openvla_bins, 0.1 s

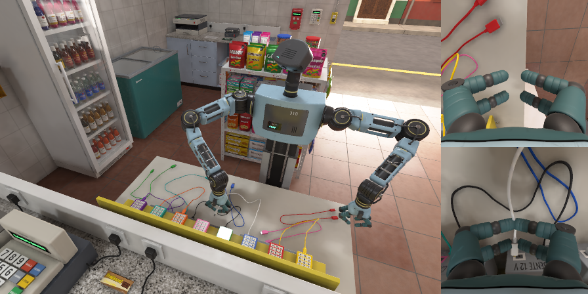R -9 315 1172, 0 79 62, 91 25 -32, 0, tips 19 -5 106, 19 5 106, -19 11 107, -19 -10 107. L 594 344 1064, -1 80 60, 92 25 -32, 16, tips 19 16 109, 19 -16 109, -19 -16 109, -19 16 109. Base. Camera 1013, 0 -80 -61

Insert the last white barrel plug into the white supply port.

127 135 127 128 128 128 0 128 128 128 128 128 128 128 128 128 128 128 128 128 128 128 128 128 128 36 128 128 128 128 128 128 128 128 128 128 128 128 128 128 128
